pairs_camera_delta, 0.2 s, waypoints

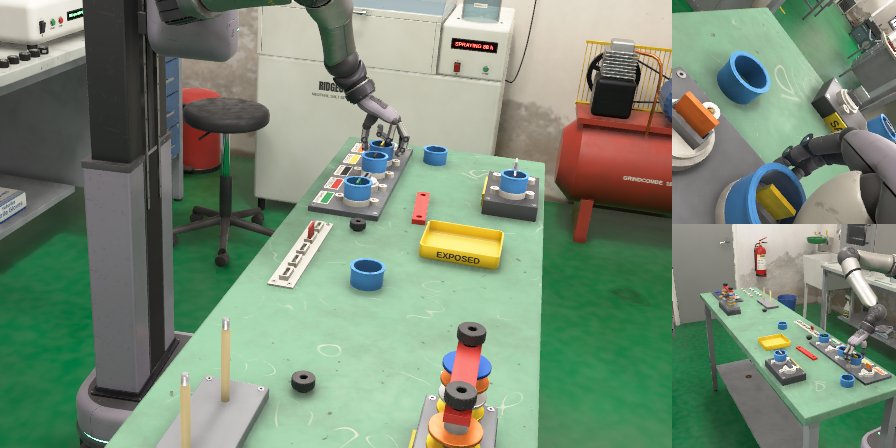R 97 -158 1701, -6 91 40, 97 15 -19, 58, tips 12 3 104, 20 73 105, 5 73 105, -8 35 49. Base. Camera 576, 6 -91 -40

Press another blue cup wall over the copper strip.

position x=+0 y=+0 z=+0 rotation rx=+0.0 ry=+0.1 rz=-0.1 grip=+1 thumb thumb_x=+1 thumb_y=+0 thumb_z=+0 index index_x=+0 index_y=+1 index_z=+0 middle middle_x=+0 middle_y=+2 middle_z=+0 ring ring_x=+0 ring_y=-1 ring_z=+5
